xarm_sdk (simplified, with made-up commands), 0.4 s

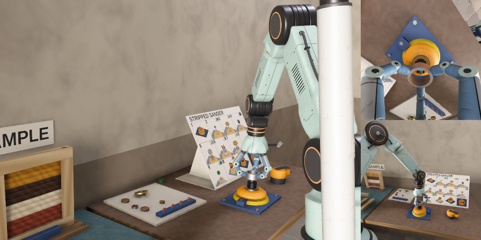R 321 -318 942, 2 -1 -100, -24 97 -2, 42, tips 0 -30 133, 25 14 132, -25 14 133. Base. Camera -204 850 1365, 57 -80 -18, -81 -59 3
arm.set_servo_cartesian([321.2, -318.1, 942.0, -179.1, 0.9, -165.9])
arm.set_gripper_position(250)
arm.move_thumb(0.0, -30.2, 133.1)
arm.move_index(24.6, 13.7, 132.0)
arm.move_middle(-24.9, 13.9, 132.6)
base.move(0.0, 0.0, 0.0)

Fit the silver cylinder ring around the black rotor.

arm.set_servo_cartesian([321.2, -318.2, 932.0, -179.1, 0.9, -165.9])
arm.set_gripper_position(161)
arm.move_thumb(0.0, -23.6, 129.9)
arm.move_index(17.5, 9.6, 128.8)
arm.move_middle(-17.7, 8.8, 128.6)
base.move(0.2, 0.1, 0.0)
